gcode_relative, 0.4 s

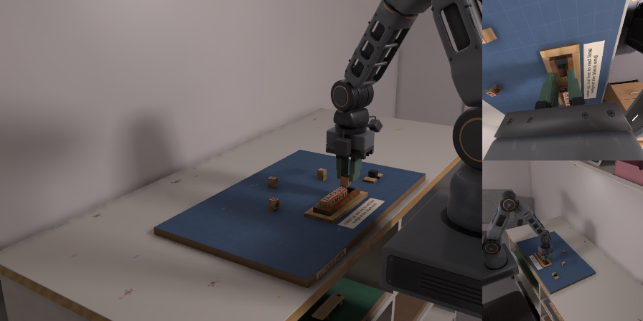R 389 -109 82, 0 0 -100, -100 -1 0, 19. Base. Camera -130 997 546, 57 -75 -33, -81 -59 -3

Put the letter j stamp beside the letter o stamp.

G91 G1 X0.2 Y-0.1 Z-9.5 A0.0 B0.0 C0.0 S0.0
